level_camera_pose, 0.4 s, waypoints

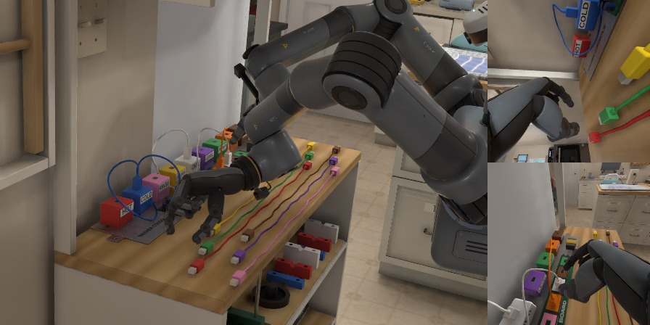R 35 509 1558, -54 81 22, 48 8 87, 15, tips 17 24 124, 25 68 125, 6 44 75, -13 40 67. L -56 549 1141, -29 64 -71, 96 24 -17, 18, tips 16 -22 123, 26 -70 124, 6 -44 75, -13 -40 66. Base. Camera 607, 3 34 94, 100 -8 0
R509627639446581522548508587015t500500500i500500500m500500500r500500500 L486637535471564429596524483018t500500500i500500500m500500500r500500500 B500500500

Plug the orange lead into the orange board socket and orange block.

R510620651464591523509479597015m500501500
